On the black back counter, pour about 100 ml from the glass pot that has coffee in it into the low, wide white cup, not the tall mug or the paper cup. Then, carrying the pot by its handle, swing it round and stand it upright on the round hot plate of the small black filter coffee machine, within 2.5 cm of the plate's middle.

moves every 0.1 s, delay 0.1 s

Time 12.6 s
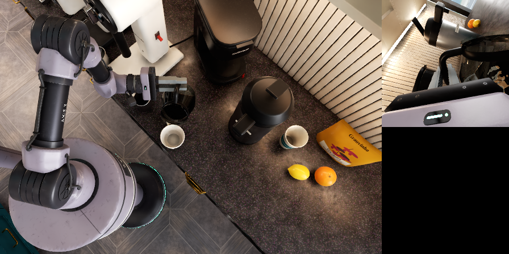C576 R499715343600503502498585447016e429634335

hold
hold
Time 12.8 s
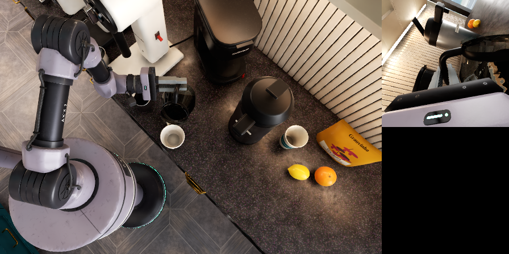C576 R499715343600503502498585447016e429634335

hold
hold
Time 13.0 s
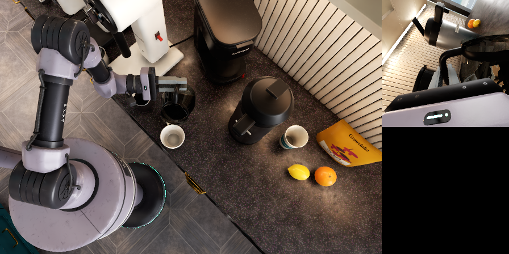C576 R499715343600503502498585447016e429634335

hold
hold
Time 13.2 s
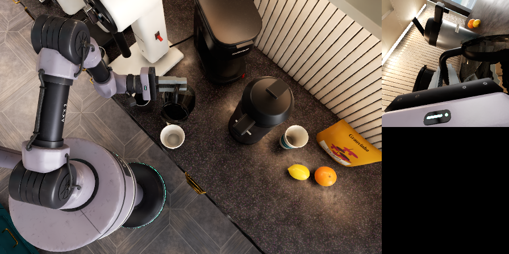C576 R499715343600503502498585447016e429634335

R499497496502500500500
R499496493505500499500
